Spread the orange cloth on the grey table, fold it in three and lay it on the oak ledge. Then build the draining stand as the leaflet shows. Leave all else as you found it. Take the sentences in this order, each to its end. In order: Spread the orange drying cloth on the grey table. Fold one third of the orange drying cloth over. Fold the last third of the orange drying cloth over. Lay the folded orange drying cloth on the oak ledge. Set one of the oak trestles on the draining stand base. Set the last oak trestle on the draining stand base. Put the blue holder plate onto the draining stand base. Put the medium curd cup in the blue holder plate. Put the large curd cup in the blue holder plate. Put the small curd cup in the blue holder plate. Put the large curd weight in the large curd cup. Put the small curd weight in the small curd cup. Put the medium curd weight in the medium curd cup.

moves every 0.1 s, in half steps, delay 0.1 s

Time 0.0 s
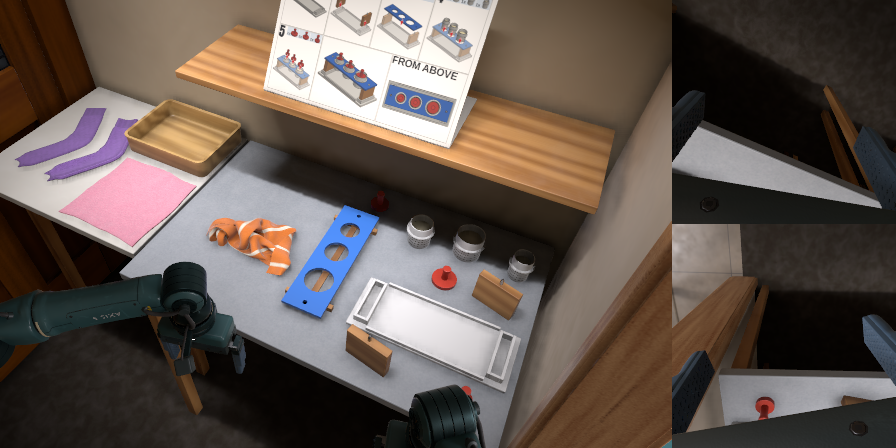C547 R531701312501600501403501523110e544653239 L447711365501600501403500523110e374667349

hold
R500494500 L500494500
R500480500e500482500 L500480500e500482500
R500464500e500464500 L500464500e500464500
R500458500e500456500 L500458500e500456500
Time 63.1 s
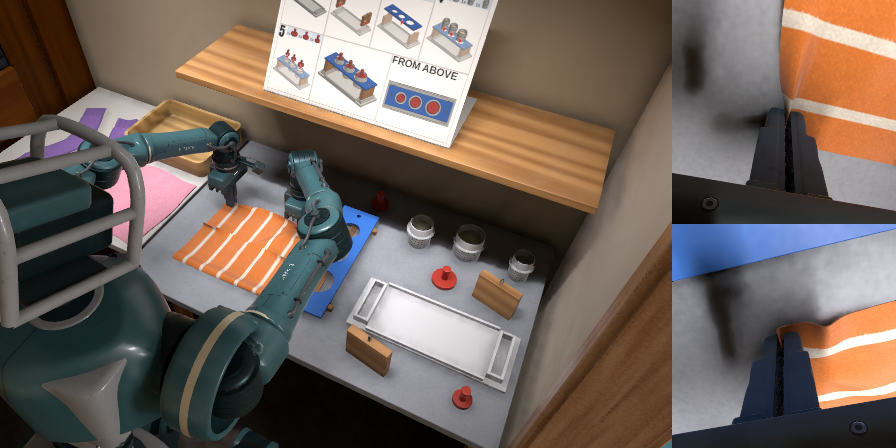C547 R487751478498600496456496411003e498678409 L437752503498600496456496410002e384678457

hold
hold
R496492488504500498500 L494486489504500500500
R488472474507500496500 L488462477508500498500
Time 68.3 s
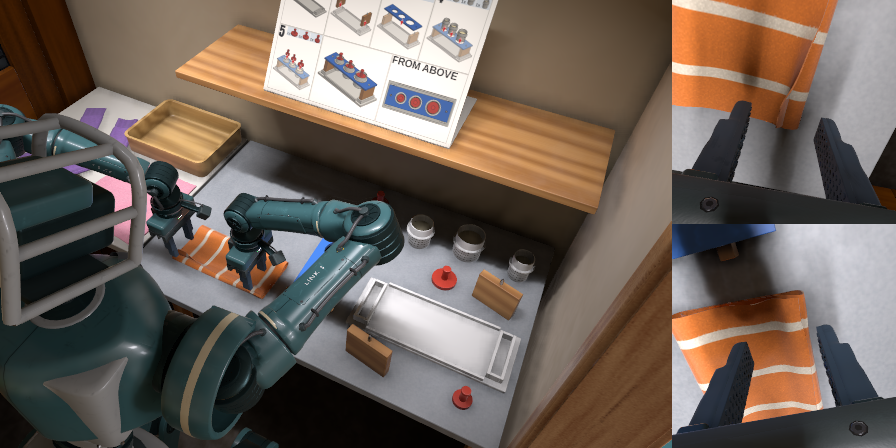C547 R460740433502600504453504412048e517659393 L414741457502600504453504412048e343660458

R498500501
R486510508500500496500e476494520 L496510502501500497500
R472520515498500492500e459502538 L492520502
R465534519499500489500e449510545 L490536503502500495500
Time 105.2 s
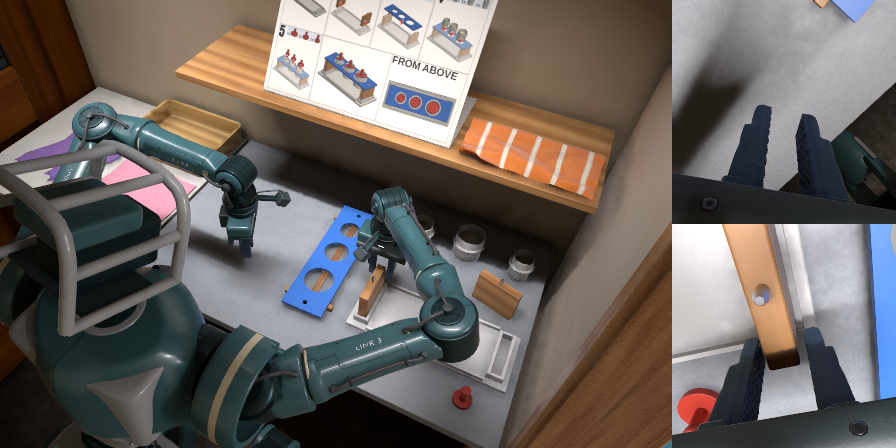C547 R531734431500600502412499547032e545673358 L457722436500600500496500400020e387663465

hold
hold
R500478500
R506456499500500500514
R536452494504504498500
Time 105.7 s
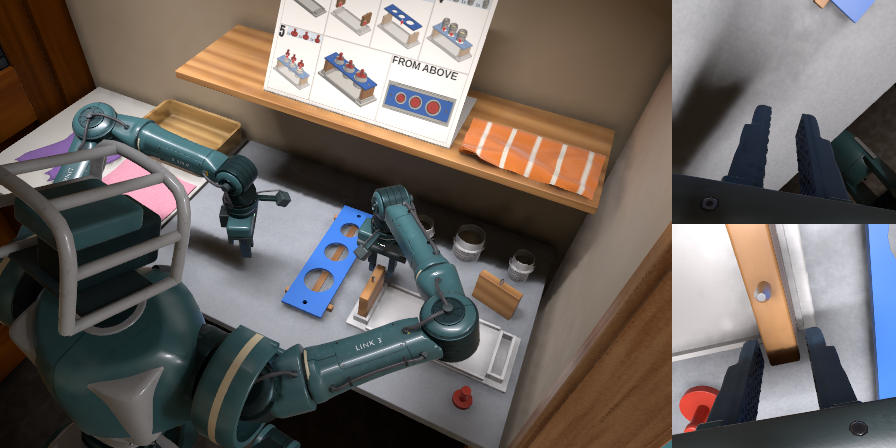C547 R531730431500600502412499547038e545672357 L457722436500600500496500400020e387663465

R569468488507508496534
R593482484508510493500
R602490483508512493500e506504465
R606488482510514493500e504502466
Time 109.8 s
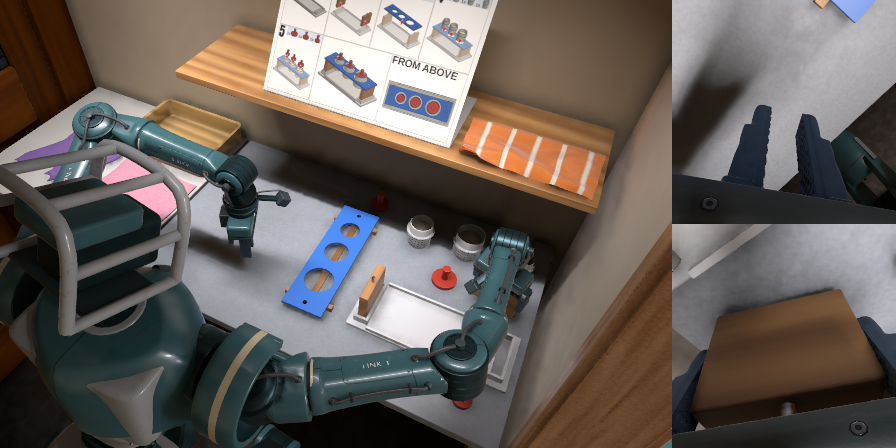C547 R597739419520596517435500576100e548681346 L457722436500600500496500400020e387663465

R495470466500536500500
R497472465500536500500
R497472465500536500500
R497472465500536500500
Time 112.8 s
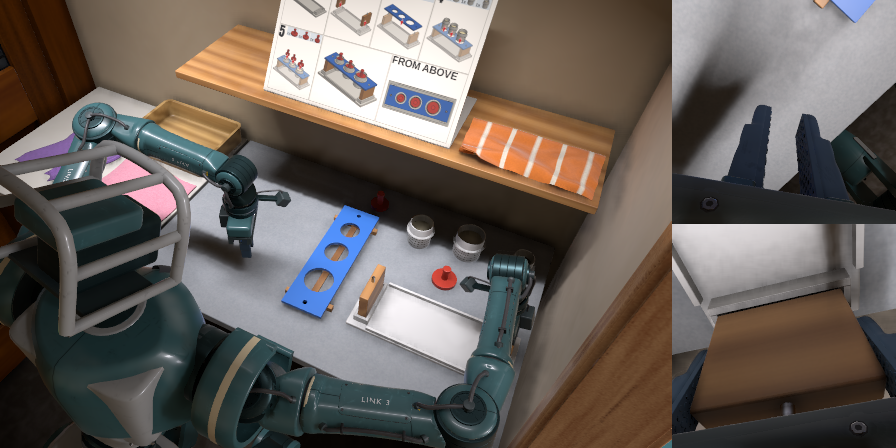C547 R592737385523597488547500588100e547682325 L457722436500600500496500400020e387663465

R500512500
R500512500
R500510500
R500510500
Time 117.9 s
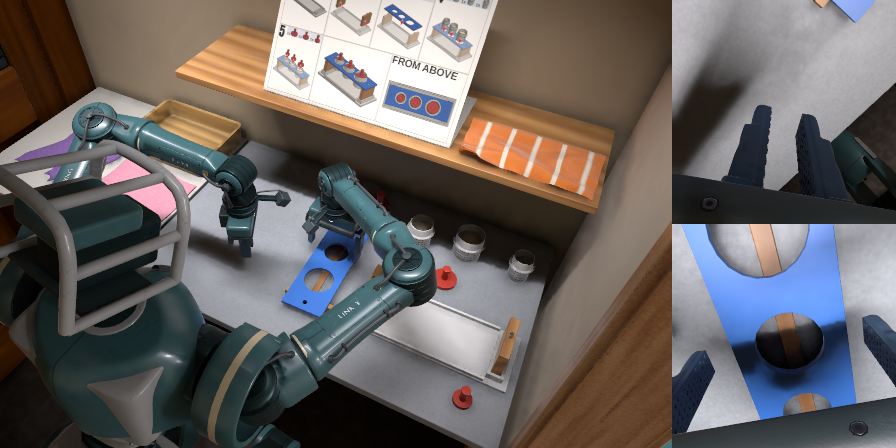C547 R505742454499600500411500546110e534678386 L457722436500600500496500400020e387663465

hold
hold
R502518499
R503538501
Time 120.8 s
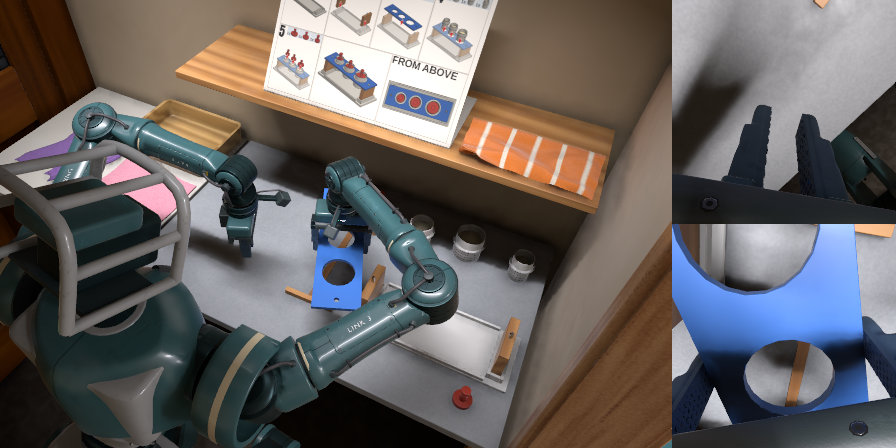C547 R509721438500600501400500503099e540670370 L457721436500600500496500400020e387663465

R525448454498464501500
R539460454500464500500
R552474454500462500500
R564486454499464498500
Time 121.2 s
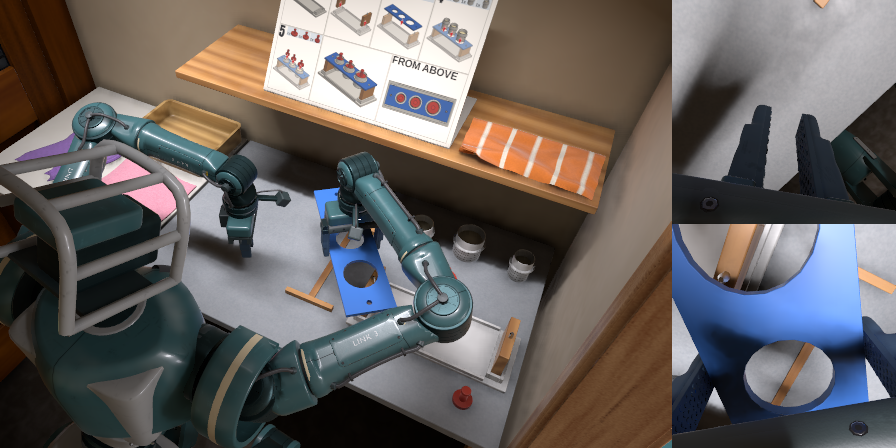C547 R516712428499600500403499476099e544669360 L457722436500600500496500400020e387663465

R573496454499464498500e516516441
R579502453500462500500e514518438
R578506456500462500500e512520441
R577510457500464500500e509522445
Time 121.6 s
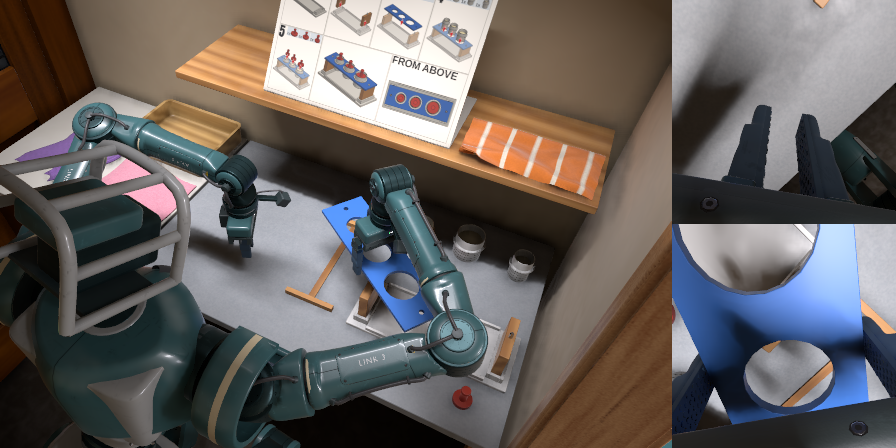C547 R531713419499600500413500450099e547673347 L457722436500600500496500400020e387663465

R573514458500464500500e506520452
R568518461500462500500e504520457
R563520466499462498500e502518462
R560524468499464498500e502518465
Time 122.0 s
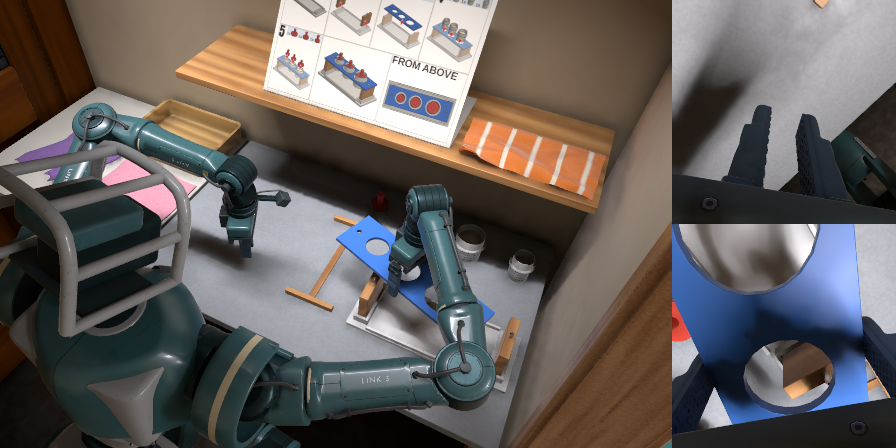C547 R546716410499600500430500429099e548678338 L457721436500600500496500400020e387663465

R559524466500464500500e500516466
R555524468500464500500
R543524475500472500500
R530524484500482500500
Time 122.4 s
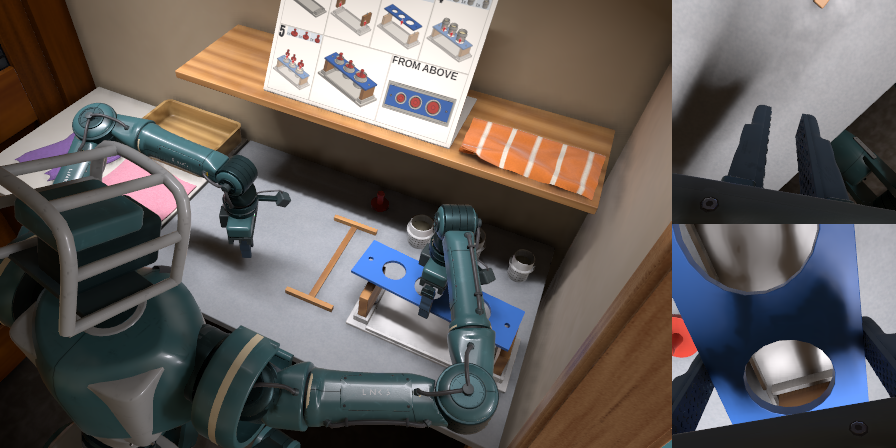C547 R557722404499600500449500414099e548681332 L457722436500600500496500400020e387663465

R516516491500492500500
hold
hold
hold
hold
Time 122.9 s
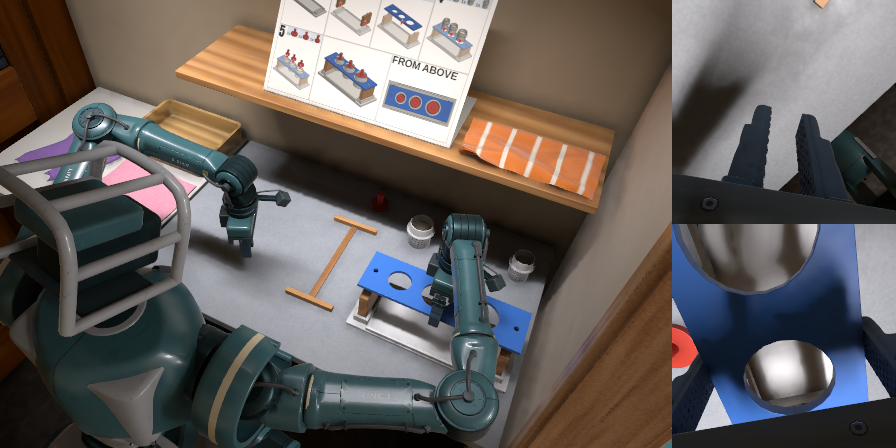C547 R559724403499600500452500412099e548682331 L457722436500600500496500400020e387663465

R497502499
R496506500499498498500
R496508500
R497508499
R497508499
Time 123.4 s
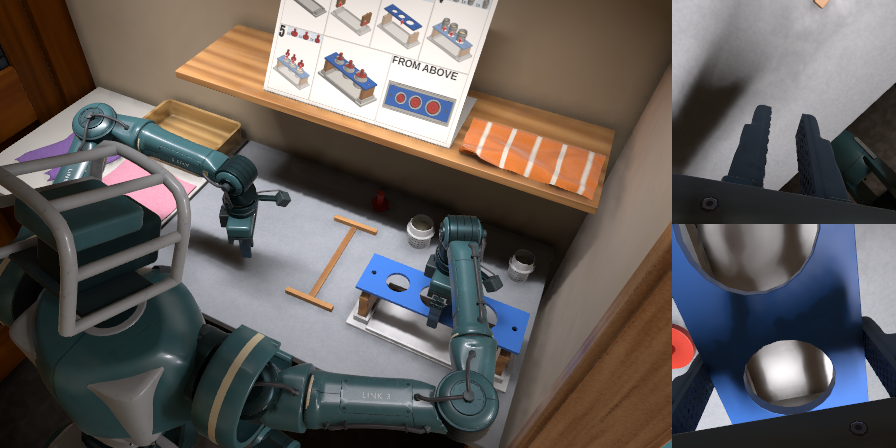C547 R558726403500600499453500412099e548682330 L457722436500600500496500400020e387663465

R499510498
R500510500
R500510500
R498508501502500499500
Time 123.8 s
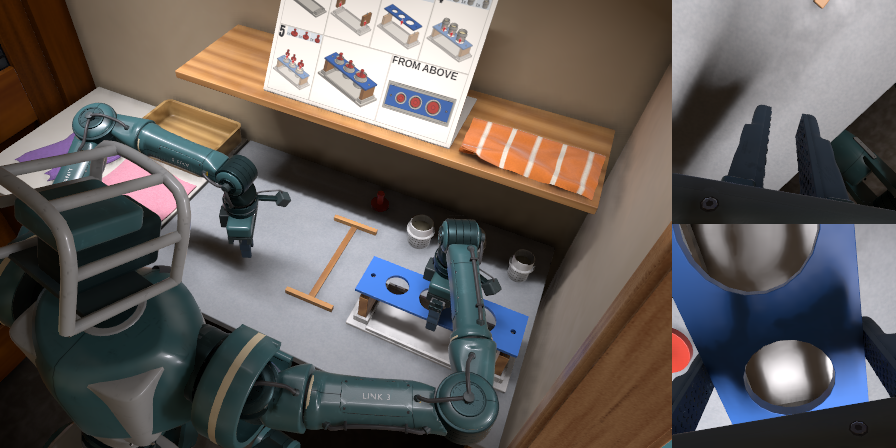C547 R558728403500600499453499412099e548683330 L457722436500600500496500400020e387663465

R500508500
R500508500
R500510500
R500510500
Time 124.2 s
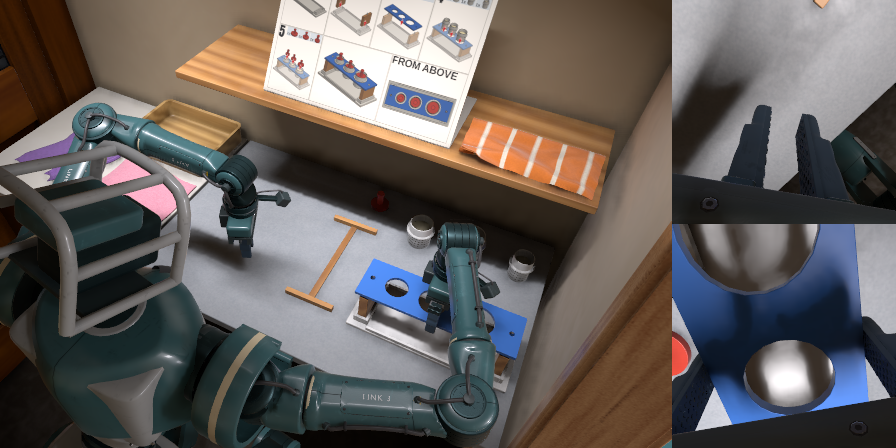C547 R558730403501600500453500412099e548684330 L457722436500600500496500400020e387663465

R500508500
R500504500
hold
hold
R500504500500500500511
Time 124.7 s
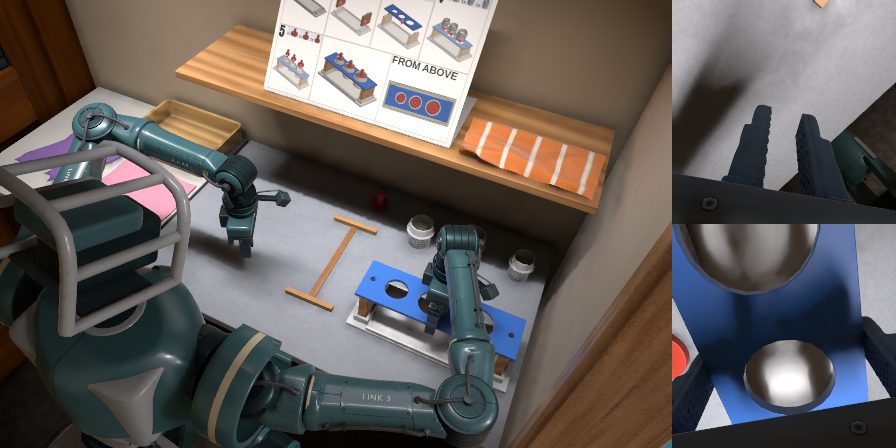C547 R558731403501600500453500412099e548684330 L457722436500600500496500400020e387663465

hold
hold
hold
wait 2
R500474500
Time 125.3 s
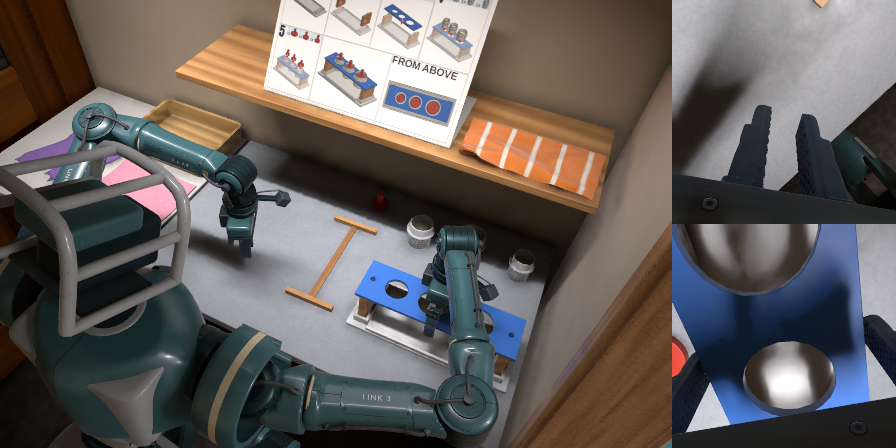C547 R558732403501600500453500412110e548684329 L457722436500600500496500400020e387663465

R498448505501502502500
R495434525507510505500
R492436548513520511500
R492442561517526514500e500474534
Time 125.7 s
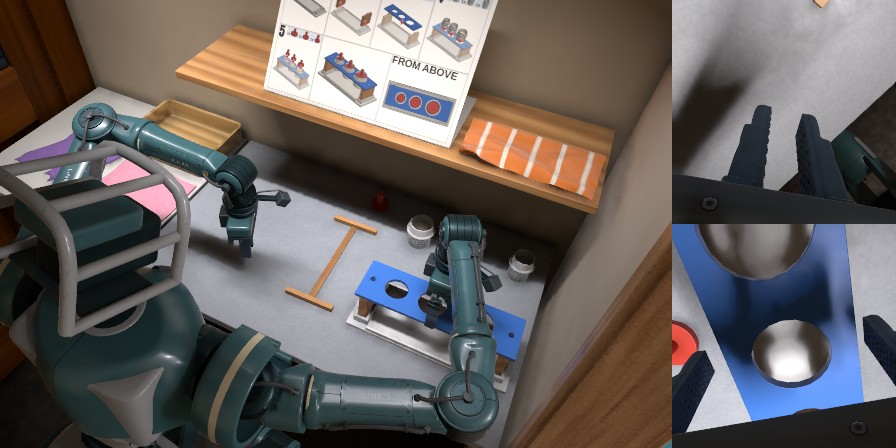C547 R558721406498600503449502414110e548681333 L457722436500600500496500400020e387663465

R493448567519528515500
R494464569519528515500
R495484571519528515495
R498510572519526515500
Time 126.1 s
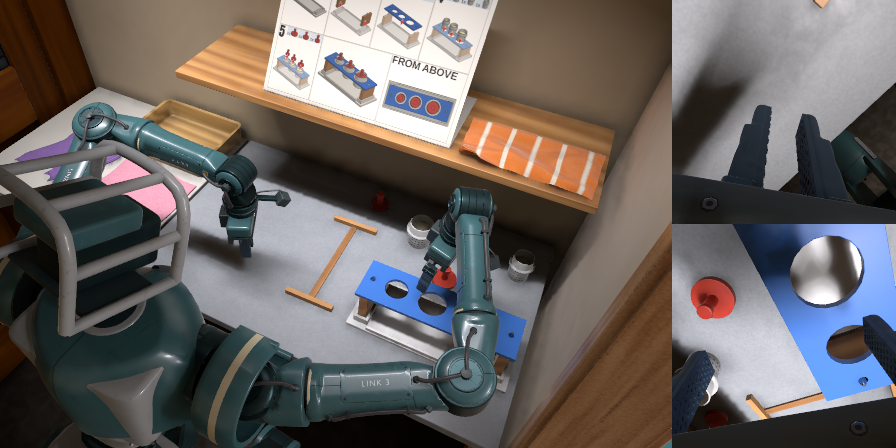C547 R556712420490598517433506426110e548678341 L457722436500600500496500400020e387663465

R499530573521526514491
R501550577521528514500
R503562578519528515500
R503564578519528515500
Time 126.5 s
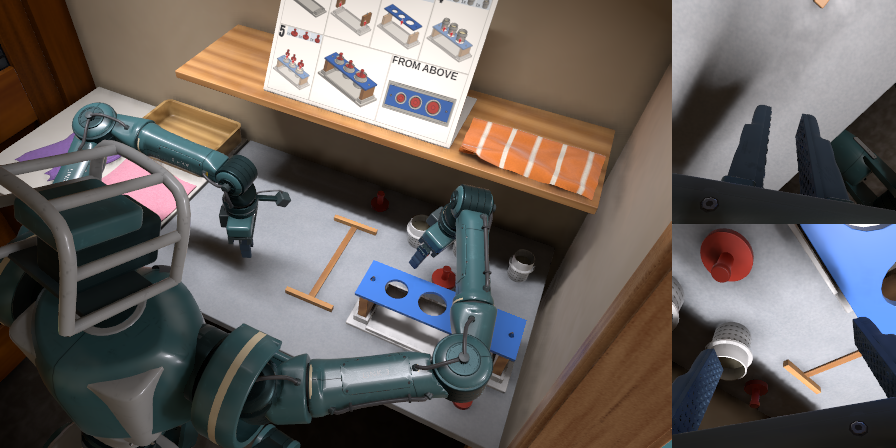C547 R556719436485593533419508442097e548682347 L457722436500600500496500400020e387663465

R504560580521528514500e499520532
R504542584520528512500
R504526588520528512492
R506508592519526515500
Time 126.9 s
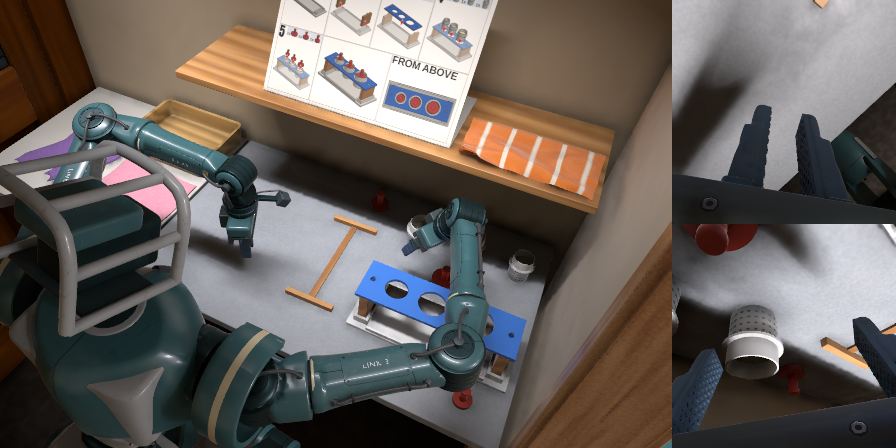C547 R557729450484587547409506458097e548685352 L457722436500600500496500400020e387663465

R508496591519526515491
R507490576516522509500
R504492557513516507500
R503494530
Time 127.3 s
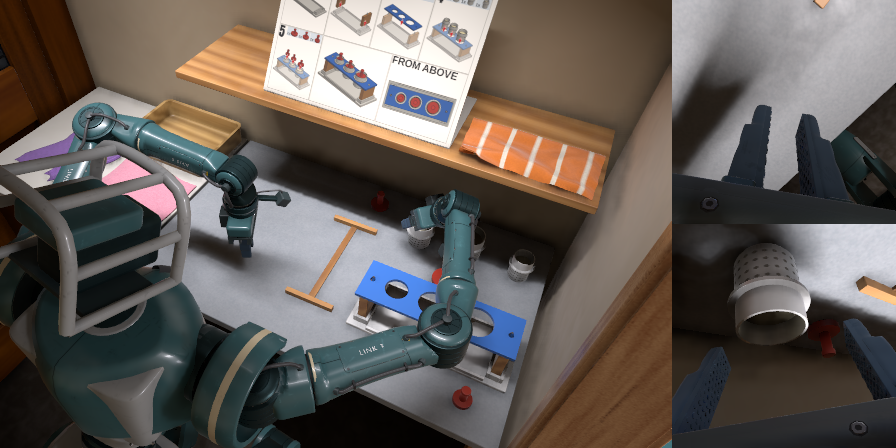C547 R559729470486578561403501477084e545688365 L457722436500600500496500400020e387663465

R501498511503504501500
hold
hold
R502520499
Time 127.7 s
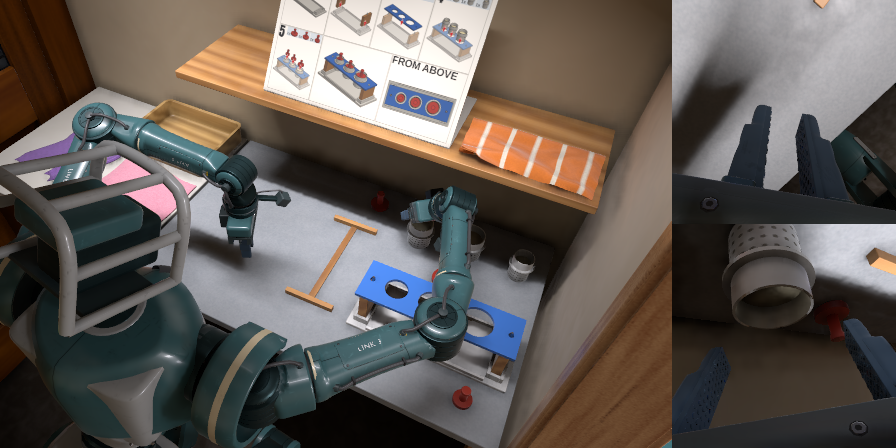C547 R559728472487576563402500480084e545688366 L457722436500600500496500400020e387663465

R503540501e497512504
R503550501e499514503
R500542500
R499526498
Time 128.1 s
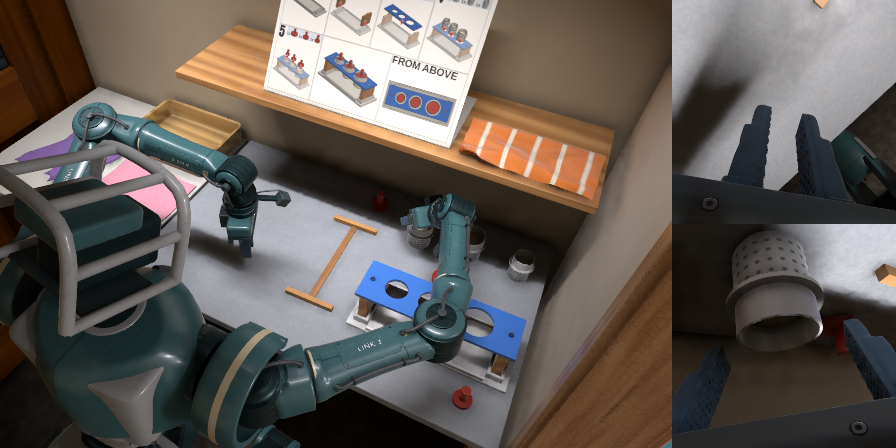C547 R559735472487576563402500479084e545691366 L457722436500600500496500400020e387663465

hold
hold
R500500500500500500460
R500500500500500500460
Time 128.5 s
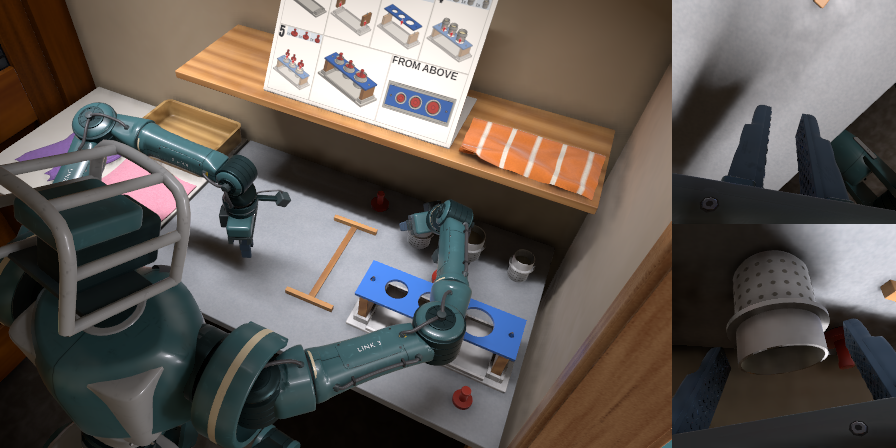C547 R559738472487576563402500479083e545692366 L457722436500600500496500400020e387663465

R500500500500500500460
R500500500500500500460
R500500500500500500460
R500500500500500500460
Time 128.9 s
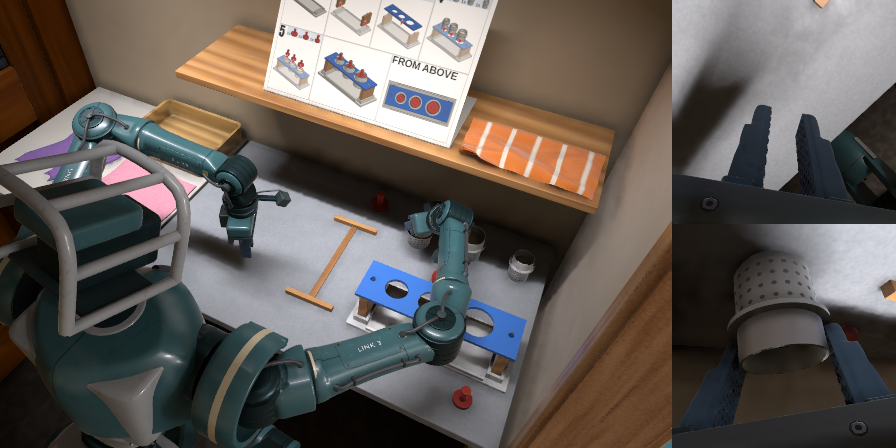C547 R559738472487576563402500479058e545692366 L457722436500600500496500400020e387663465

R500500500500500500490
R500500500500500500490
R500500500500500500490
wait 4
R499474498
R500450491
R498432462
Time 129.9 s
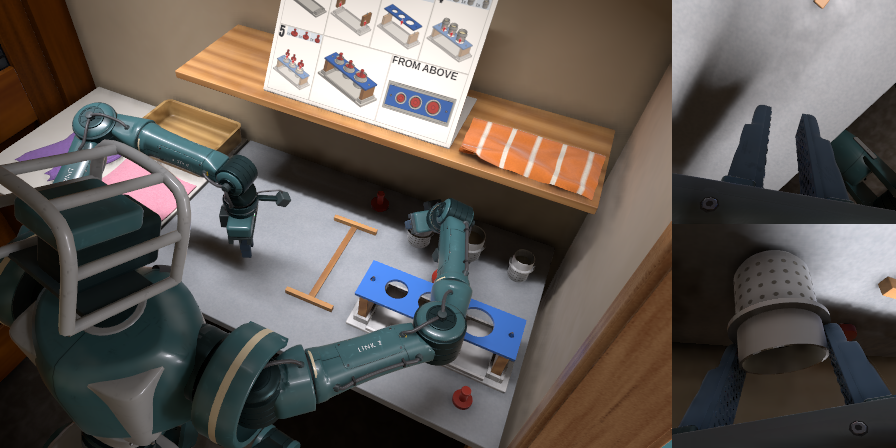C547 R559733472487576563402500479057e545690365 L457722436500600500496500400020e387663465

R497436431
R496438413e518472411
R494440408
R492442409
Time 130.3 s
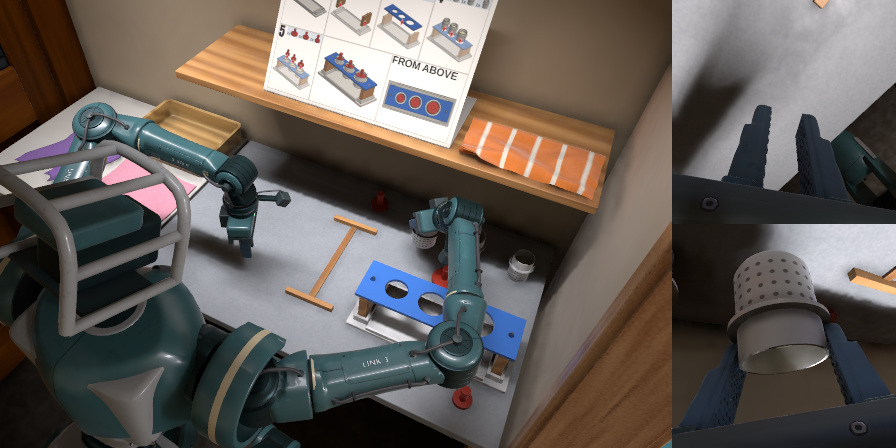C547 R558720455487576563402500480057e548685348 L457722436500600500496500400020e387663465

R492444409
R493448406
R493456402
R492470400
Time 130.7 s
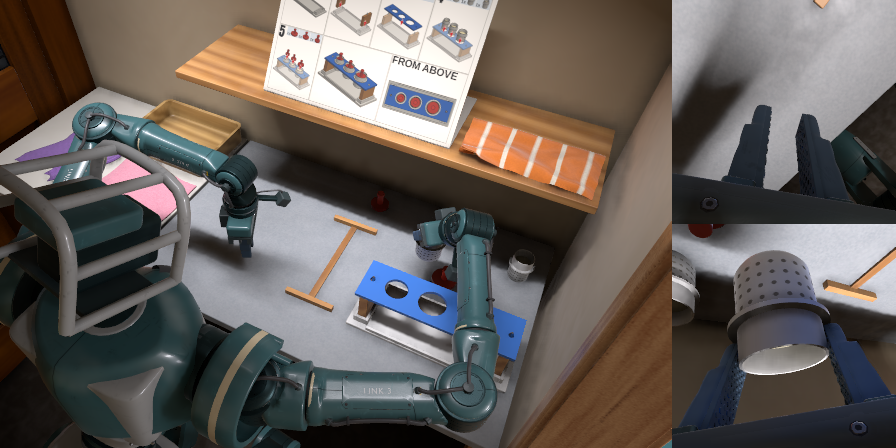C547 R556710436487576563402500480057e548684330 L457722436500600500496500400020e387663465

R492482397
R493492395
R496496395498500501500
R497500418
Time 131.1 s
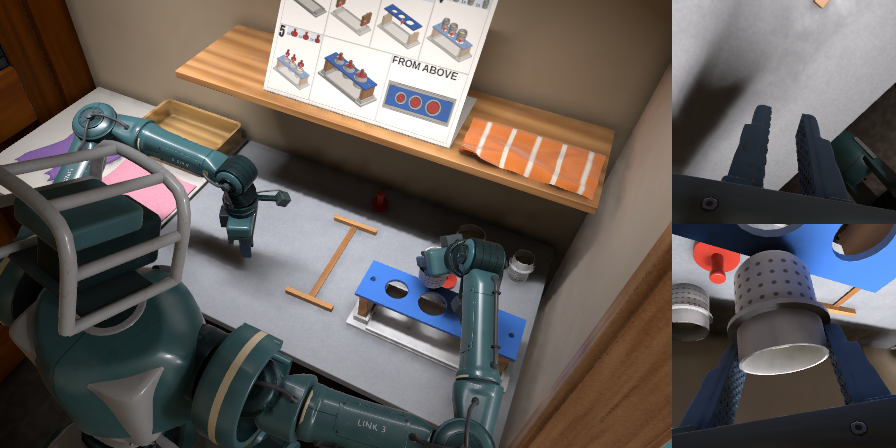C547 R555708415487576563402500480057e543688311 L457722436500600500496500400020e387663465

R498504442
R500506470
R499502489
hold
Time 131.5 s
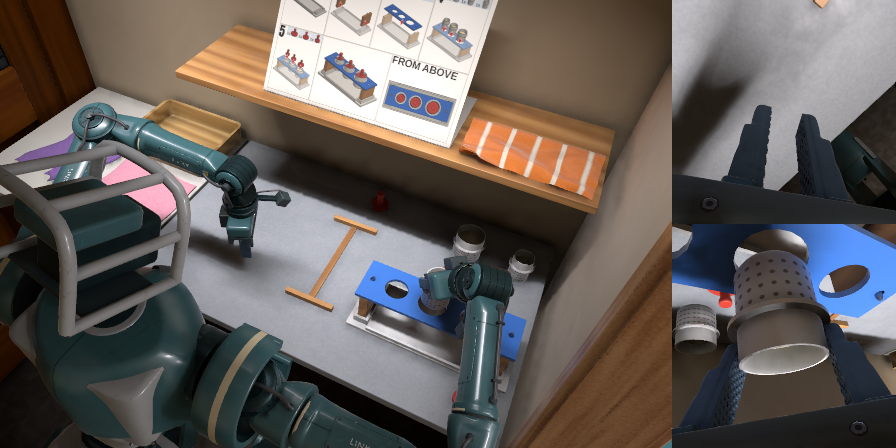C547 R555709407487577563402500480057e540690305 L457722436500600500497500400020e387663465

hold
R500500500
R500504500
R499508498
R497510499
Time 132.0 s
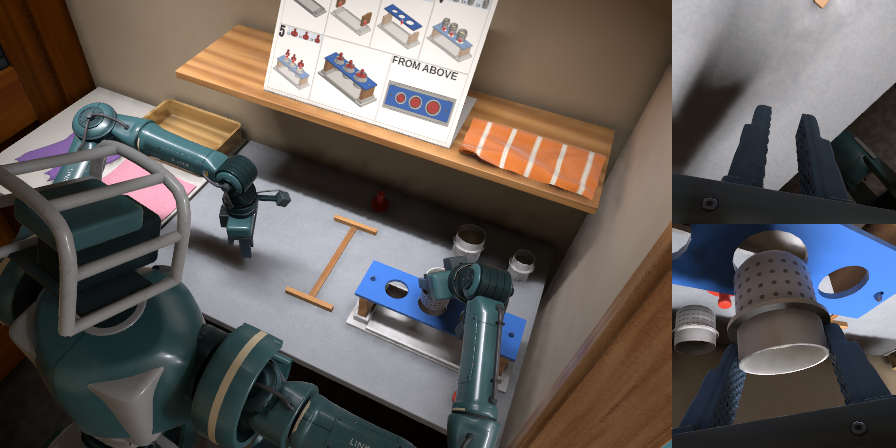C547 R554709407487577563402500479057e540690305 L457722436500600500496500400020e387663465

R497510499
R497510499
R499510498
R499510498
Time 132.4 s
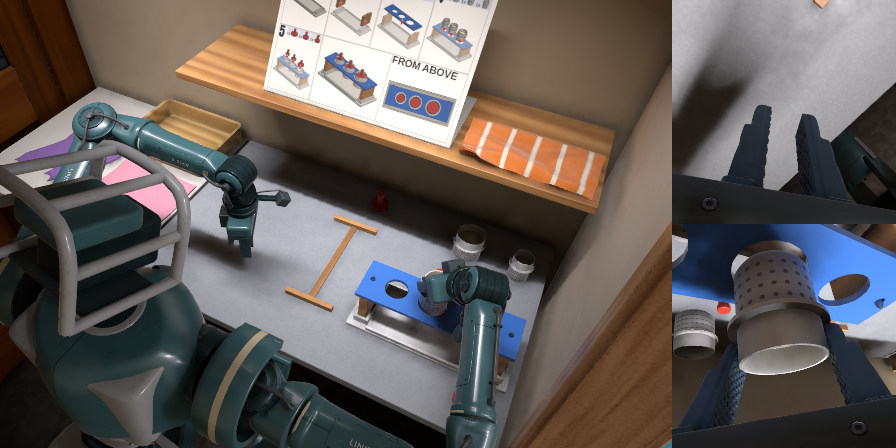C547 R554712407487577563402500480057e539690304 L457722436500600500496500400020e387663465

R500510500
R500510500
R500512500
R499512498
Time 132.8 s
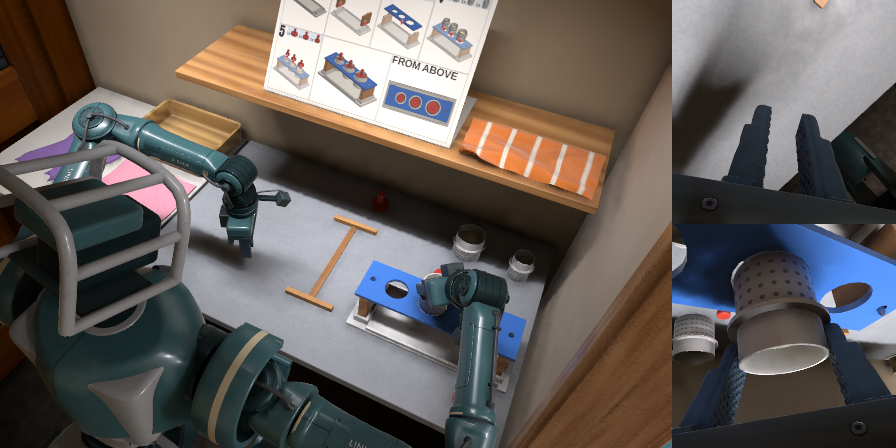C547 R554714407487577563402500480057e539690303 L457722436500600500496500400020e387663465

R499510498
R500508500
R500510500
R502510499
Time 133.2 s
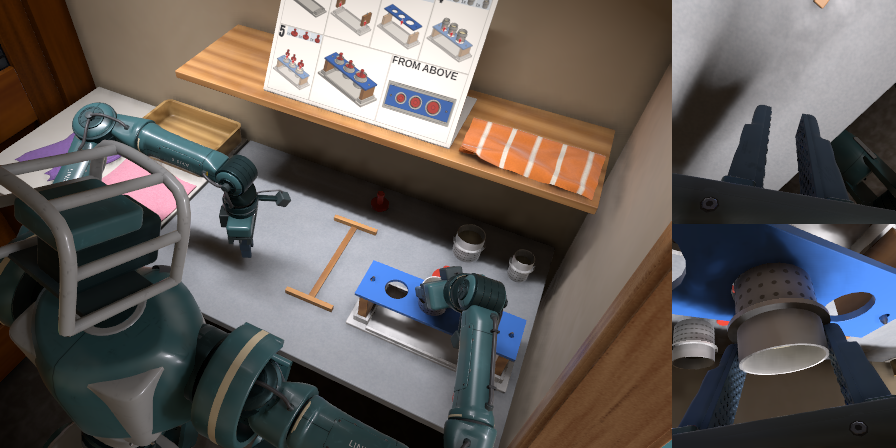C547 R554716407487577563402500480057e539690303 L457722436500600500496500400020e387663465

R502510499
R500510500
R500510500
R499510498
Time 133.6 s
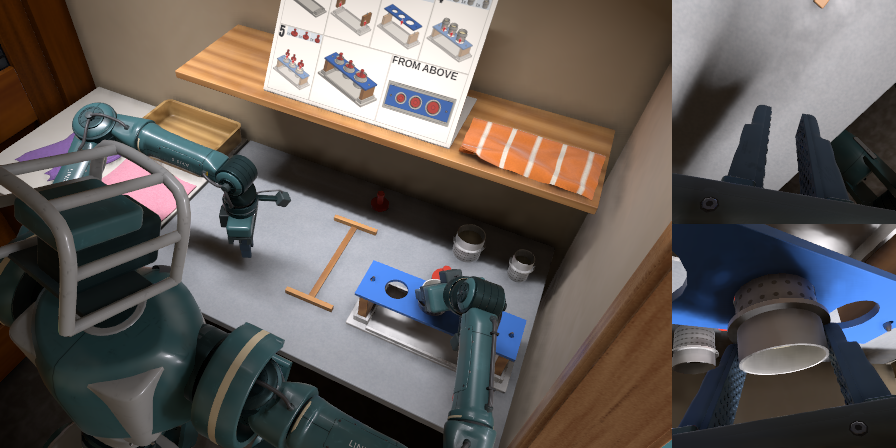C547 R554719407487577563402500480057e539690303 L457722436500600500496500400020e387663465

R499510498
R500512500
R500510500
R500510500
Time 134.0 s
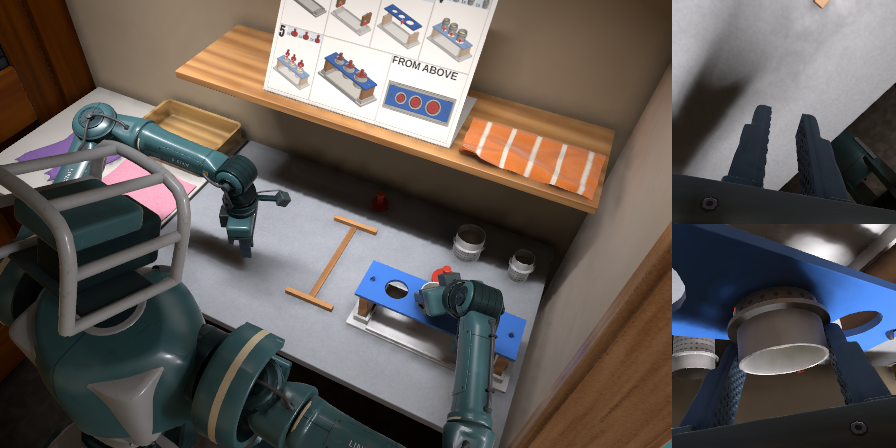C547 R554721407487577563402500480057e538690302 L457722436500600500496500400020e387663465

R500510500
R499510498
R499510498
hold
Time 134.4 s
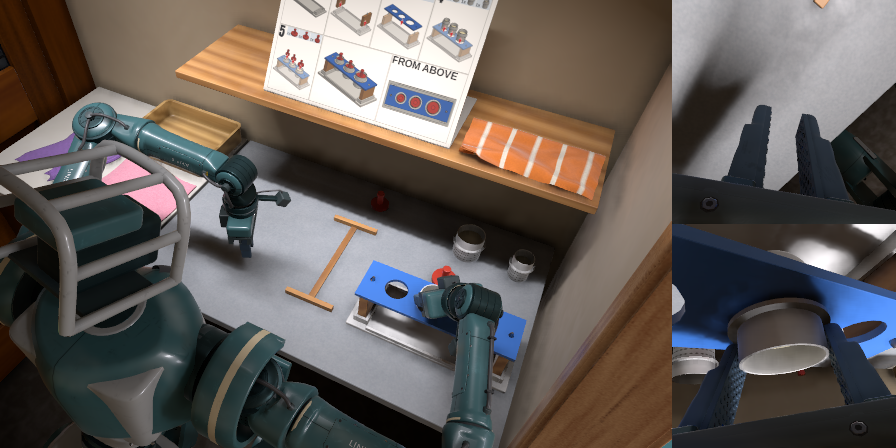C547 R554723407487577563402500480057e538691302 L457722436500600500496500400020e387663465

hold
R500504500498500501513
hold
hold
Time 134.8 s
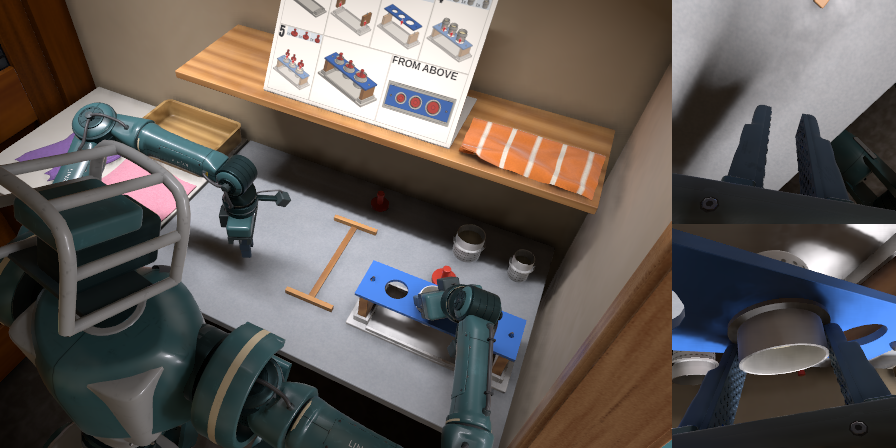C547 R554724407487577563402500480065e538691302 L457722436500600500496500400020e387663465

hold
hold
hold
R502474504
R507452510500504500512
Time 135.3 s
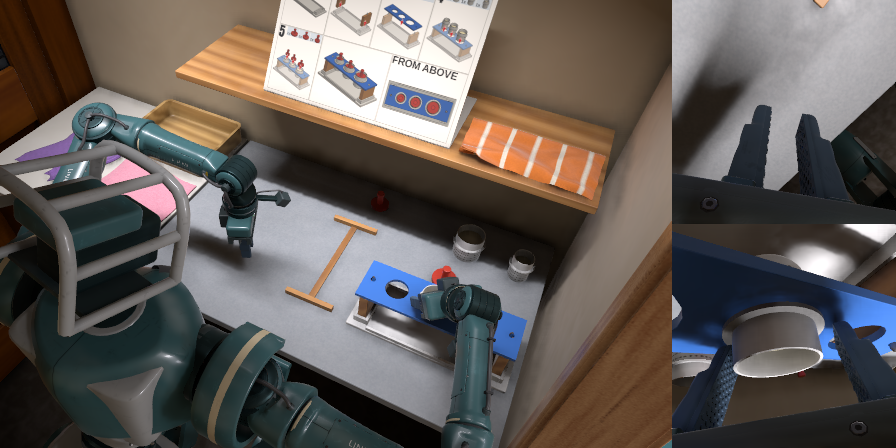C547 R554722407487577563402499480070e538690302 L457722436500600500496500400020e387663465

R525464543500516500500
R546496577500528500516
R559516600500534500500
R561522601502536499503e530482586 Le500500500
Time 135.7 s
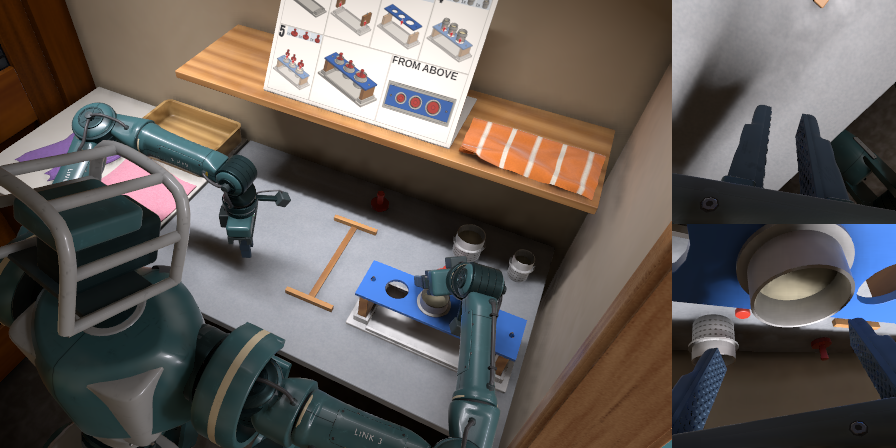C547 R561718417495577564400499493091e542689309 L457722436500600500496500400020e387663465

R561522597502538499500
R563520596501538497500
R561524597499536498500
R560524599502534499500
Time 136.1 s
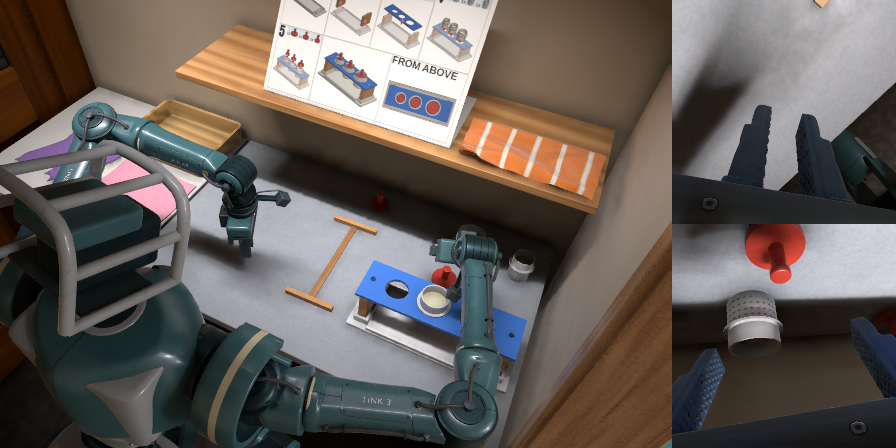C547 R575723440513577562402499522094e548686334 L457722436500600500496500400020e387663465

R559522598502534499500
R559522593501532497500e492496611
R549518578499528498500e486496601
R538512557501520497500e485498574
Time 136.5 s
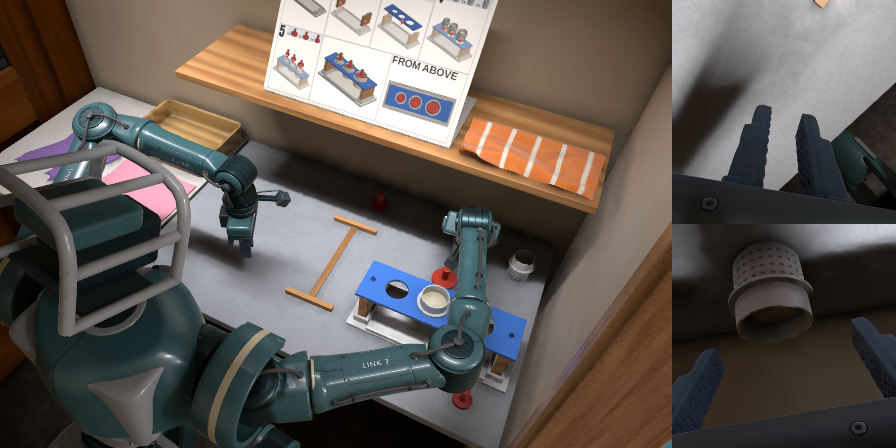C547 R586727457525577559409499540094e548685351 L457722436500600500496500400020e387663465

R522506532502512499500
hold
hold
hold
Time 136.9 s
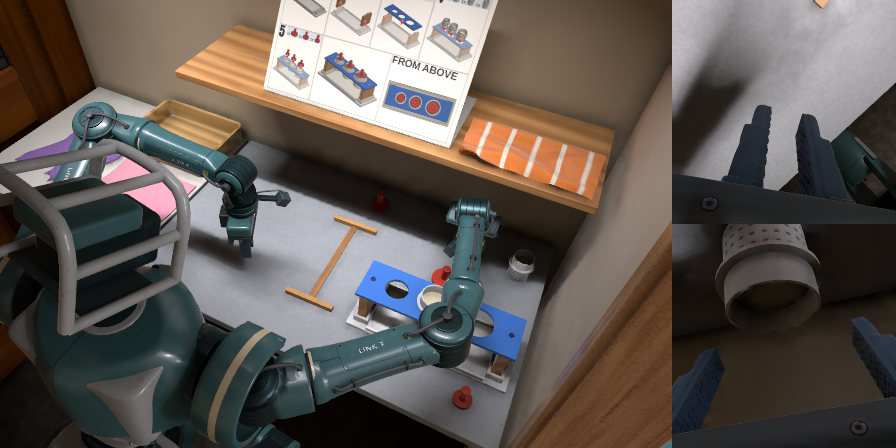C547 R589728462530577557412499547094e546685362 L457722436500600500496500400020e387663465

R502520499
R504540498
R504550498498500501500
R502542499
